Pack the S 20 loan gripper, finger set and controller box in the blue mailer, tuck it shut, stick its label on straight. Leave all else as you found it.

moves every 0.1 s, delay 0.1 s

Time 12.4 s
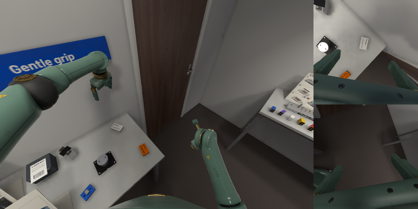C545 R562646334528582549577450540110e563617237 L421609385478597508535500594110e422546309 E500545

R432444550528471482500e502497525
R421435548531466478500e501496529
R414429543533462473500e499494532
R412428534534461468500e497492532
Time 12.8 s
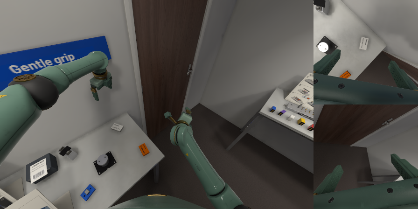C545 R531621355516546587537415537110e563616249 L421609385478597508535500594110e422546310 E500545

R409429523535462465500e497490532
R406433508536463464500e496488533
R404439493538464463500e496486533
R404446479540465462500e496484534
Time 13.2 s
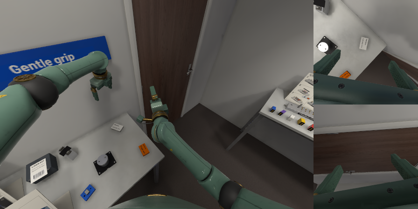C545 R492592363475498597478403492110e560611263 L421609385478597508535500594110e422546309 E500545

R405453466543466462500e494481536
R411463456544467463500e493478536
R420475450545468465500e492474536
R431487445546468466500e492471535
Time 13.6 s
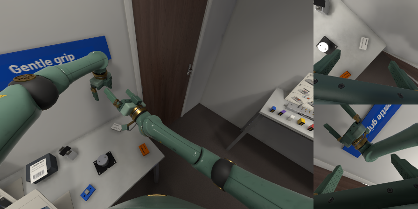C545 R453574348426473561455452425110e557604277 L421609385478597508535500594110e422546309 E500545

R444503443547469467500e492470533
R457516444547469468500e491468531
R471526450546470469500
R485536459544470470500
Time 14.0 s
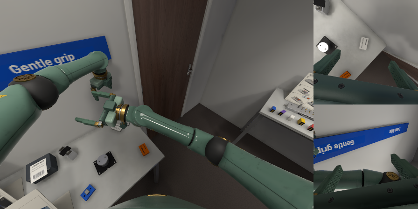C545 R431577325401492507491529405110e553592291 L421609385478597508535500594110e422546309 E500545

R499542469543470471500
R511543480540471472500
R521542492537472473500
R529539502534472473500
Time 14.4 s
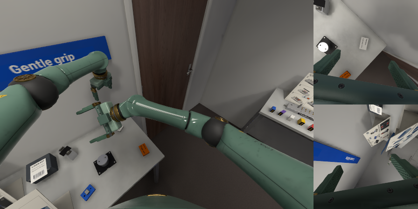C545 R432596313411539475546571446110e549578300 L421609385478597508535500594110e422546309 E500545

R536534511532473473500
R539527517528475474500
R542520523525477475500
R543513526522479477500
